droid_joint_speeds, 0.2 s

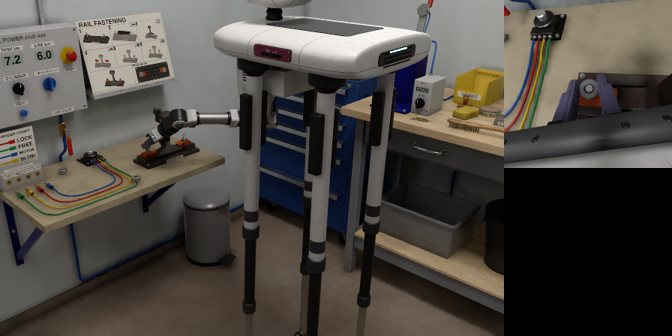R joints 60 67 -97 121 -152 62 55, 803 80 89, 75 21 -63, 27 -96 0, 26. Torso joints 591. Base. Camera -923 1227 880, 64 -66 -41, -72 -70 0

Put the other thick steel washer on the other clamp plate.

[0.00, -0.03, -0.15, -0.07, -0.14, -0.12, 0.08, 1.00, 0.001, 0.000, 0.000, 0.00]
